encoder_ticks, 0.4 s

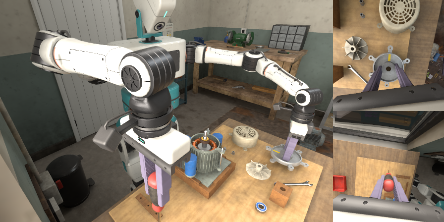R joints 120 31 -124 58 -60 90 99, 584 -299 260, 0 0 -100, -98 -18 0, 28. L joints 88 34 -103 54 97 -78 44, 601 317 53, 0 0 -100, -40 91 0, 47. Torso joints 388. Base. Camera 808 -420 597, -73 49 -49, 57 82 -2
3409,2395,643,2706,1370,3070,3179,28,3053,2434,882,2665,3152,1157,2543,47,388,0,0,2048

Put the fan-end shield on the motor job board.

3409,2395,643,2705,1370,3071,3179,0,3034,2428,875,2656,3150,1179,2540,37,388,0,0,2048
